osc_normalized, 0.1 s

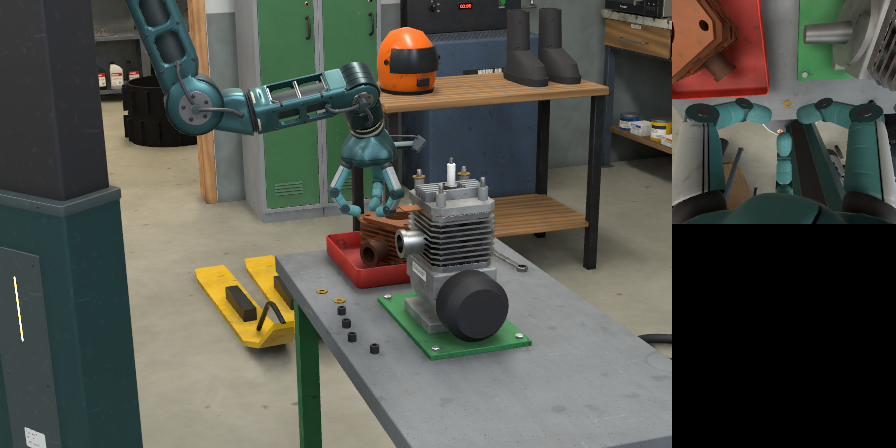R 397 -235 149, -4 -3 -100, -95 -32 5, 33, tips 0 -24 136, 21 12 136, -21 12 137. Base. Camera -1030 -1163 664, 78 55 -30, 57 -82 -3

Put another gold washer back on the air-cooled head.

[-0.034, 0.085, -0.116, 0.010, -0.005, 0.060, 0.57, 0.000, 0.000, 0.000, 0.000, 0.000, 0.000, 0.000, 0.000, 0.000, 0.000, 0.000, 0.000]
